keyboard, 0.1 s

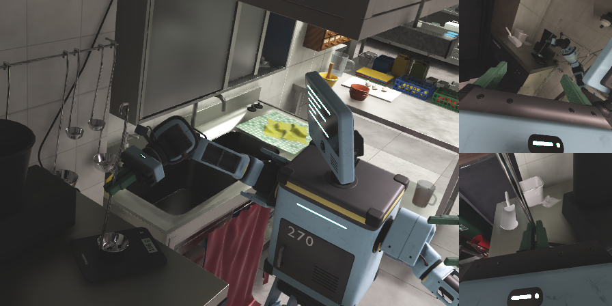R -166 711 1088, -63 37 -68, -74 -1 68, 6. L 623 679 1019, -99 7 -8, -9 -26 96, 110. Camera 936, 8 46 88, 99 -17 0

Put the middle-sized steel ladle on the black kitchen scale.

R> z16
